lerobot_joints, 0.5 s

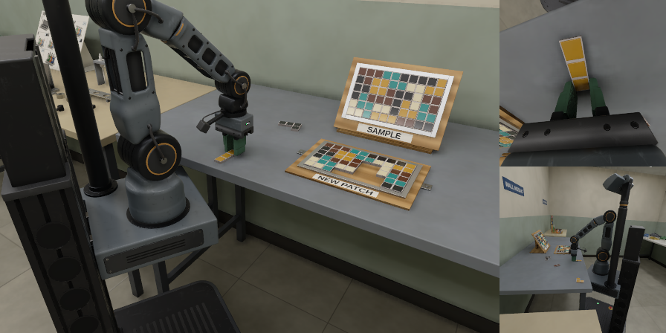R joints -16 -9 143 0 47 -10, 304 69 17, 0 0 -100, -43 90 0, 24. Torso joints 381. Base. Camera -66 -810 500, 37 79 -50, 90 -43 -1
{"j1.pos": -15.9, "j2.pos": -9.5, "j3.pos": 142.9, "j4.pos": -0.1, "j5.pos": 46.5, "j6.pos": -9.7, "grip.pos": 25, "t1.pos": 381.3, "forward.pos": 0.0, "left.pos": 0.0, "turn_left.pos": 0.0}

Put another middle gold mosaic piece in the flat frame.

{"j1.pos": -15.6, "j2.pos": -11.2, "j3.pos": 141.6, "j4.pos": -0.1, "j5.pos": 49.6, "j6.pos": -9.5, "grip.pos": 0, "t1.pos": 381.3, "forward.pos": 0.1, "left.pos": 0.1, "turn_left.pos": 0.0}
